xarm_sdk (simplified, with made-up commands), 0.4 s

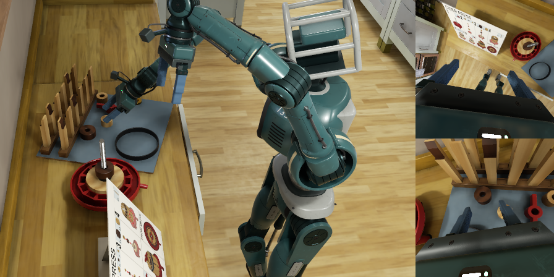R 618 -345 1024, 71 0 -71, 1 -100 0, 62. L 459 125 1473, 18 29 -94, 20 -95 -26, 110. Base. Camera 591 1136 2239, -17 -72 -67, -98 17 7
right.set_servo_cartesian([618.3, -345.1, 1024.2, 179.7, -45.1, 0.8])
right.set_gripper_position(480)
left.set_servo_cartesian([458.6, 125.4, 1472.8, -164.6, -13.3, 8.3])
left.set_gripper_position(850)
base.move(0.0, 0.0, 0.0)

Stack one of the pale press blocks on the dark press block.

right.set_servo_cartesian([622.1, -394.7, 1011.4, 180.1, -45.4, -2.9])
left.set_servo_cartesian([458.8, 125.7, 1472.4, -164.6, -13.2, 8.3])
